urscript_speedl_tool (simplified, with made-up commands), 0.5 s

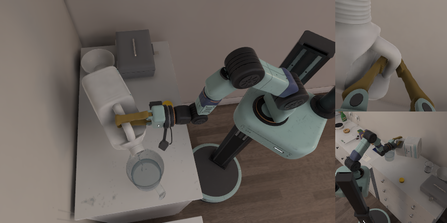R -108 556 275, -99 -2 -15, 5 -98 -21, 16. Camera 832, 4 87 49, 100 -4 0

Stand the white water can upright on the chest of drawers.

speedl(in_tool([-0.030, -0.003, 0.012, 0.10, 0.02, 0.23]), a=5)
rq_move(255)
